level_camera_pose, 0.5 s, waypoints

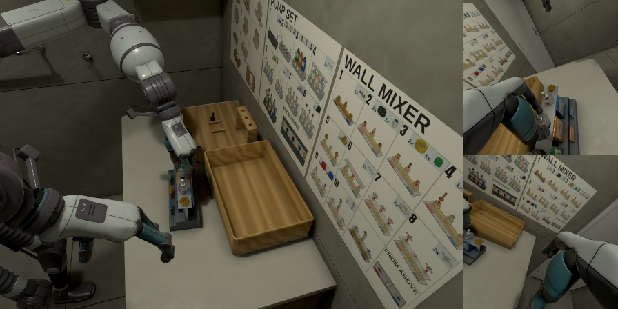R -183 500 264, 1 100 0, 99 -1 12, 119, tips 21 -14 152, 30 130 154, 6 130 154. L -140 672 636, -1 100 -1, -68 0 74, 17, tips 22 -31 154, 23 -82 154, 9 -56 79. Camera 1711, 2 69 72, 100 -2 0
R454625316501600500599499512119t500500500i500500500m500500500 L465668409499600499432500574017t500500500i500500500m500500500

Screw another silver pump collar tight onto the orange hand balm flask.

L465669409498600500401498512020t501501499i500497500
